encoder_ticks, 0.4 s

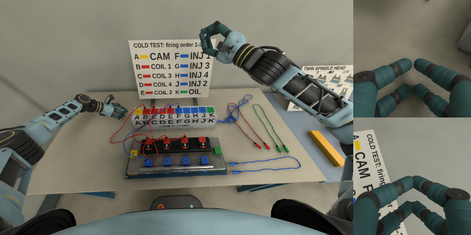R joints 65 62 -54 120 29 -20 76, 584 -118 1271, 79 60 10, 14 -35 93, 0, tips 19 -4 129, 19 6 130, -19 5 130, -19 -5 130. L joints 63 48 -81 50 128 -52 12, 621 313 847, 36 -57 -74, -84 -54 0, 2, tips 19 10 130, 19 -8 130, -19 -8 130, -19 9 130. Torso joints 721. Base. Head -2 52. Camera 129 -2 1414, 61 -2 -79, -4 -100 0
2782,2758,1435,3416,2376,1824,2909,0,19,-4,129,19,6,130,-19,5,130,-19,-5,130,2765,2589,1123,2614,3503,1453,2181,2,19,10,130,19,-8,130,-19,-8,130,-19,9,130,721,0,0,2048,2025,2641

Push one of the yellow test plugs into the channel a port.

2782,2758,1435,3416,2376,1824,2909,0,19,22,111,19,-34,97,-19,-34,96,-19,34,96,2763,2591,1126,2616,3506,1455,2178,18,19,17,131,19,-17,131,-19,-17,131,-19,17,131,721,0,0,2048,2026,2641
